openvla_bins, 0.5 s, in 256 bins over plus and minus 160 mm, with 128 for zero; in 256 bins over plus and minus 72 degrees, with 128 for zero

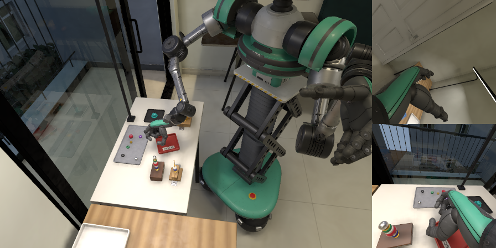R -138 84 1085, -22 91 36, -85 -36 39, 16, tips 17 25 106, 17 68 108, 6 43 74, -10 40 66, -21 39 60. L 228 -4 405, -93 25 -26, -34 -85 40, 96, tips 15 12 123, 21 -106 124, 4 -106 125, -13 -107 122, -28 -104 102. Camera 912, -4 -69 -72

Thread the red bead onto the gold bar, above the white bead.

66 98 190 126 128 129 41 128 128 128 128 128 128 128 128 128 128 128 128 128 128 128 128 128 128 128 128 128 255 128 128 128 128 128 128 128 128 128 128 128 128 128 128 128
